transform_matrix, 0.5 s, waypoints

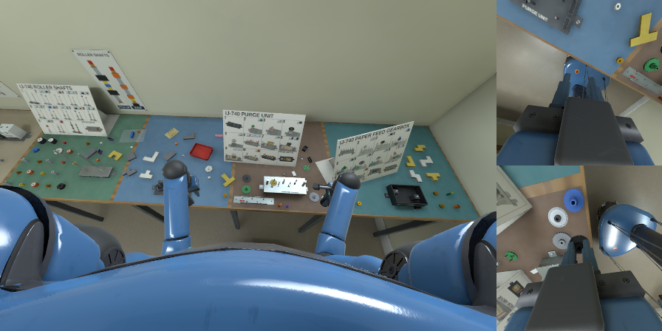R 392 -353 890, 0 1 -100, -100 1 0, 16. L 375 265 960, 0 0 -100, 30 -95 0, 33. Base. Camera 96 3 1726, 50 2 -87, 5 -100 0
right matrix: -0.011 -1.000 -0.002 0.392 -1.000 0.011 0.009 -0.353 -0.009 0.002 -1.000 0.890; gripper: 0.016
left matrix: 0.955 0.298 0.002 0.375 0.298 -0.955 0.001 0.265 0.003 0.000 -1.000 0.960; gripper: 0.033
base: 0.000 0.000 0.000

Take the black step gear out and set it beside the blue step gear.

right matrix: -0.010 -1.000 0.004 0.388 -1.000 0.010 -0.002 -0.361 0.002 -0.004 -1.000 0.821; gripper: 0.030
left matrix: 0.955 0.298 0.002 0.375 0.298 -0.955 0.001 0.265 0.002 0.000 -1.000 0.960
base: -0.001 0.000 0.000
